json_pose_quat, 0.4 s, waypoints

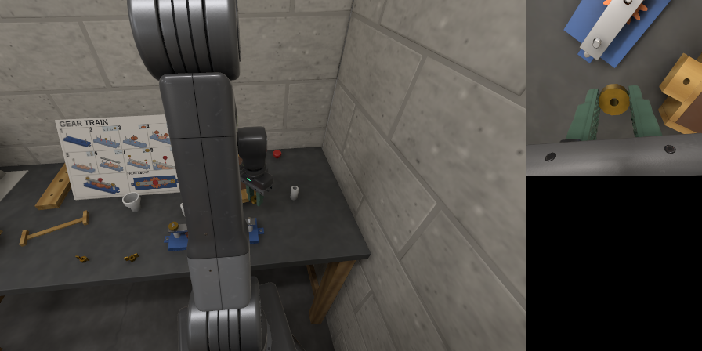R 406 -138 123, 0 0 -100, 84 55 0, 28. Base. Camera -89 -23 705, 70 -20 -69, -27 -96 0
{"arm": {"position": [0.406, -0.138, 0.123], "rotation": [0.003, 0.476, 0.879, 0.000], "gripper": 0.028}, "base": [0.000, 0.000, 0.000]}

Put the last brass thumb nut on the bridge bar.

{"arm": {"position": [0.369, -0.109, 0.108], "rotation": [0.000, 0.189, 0.982, -0.002], "gripper": 0.000}}
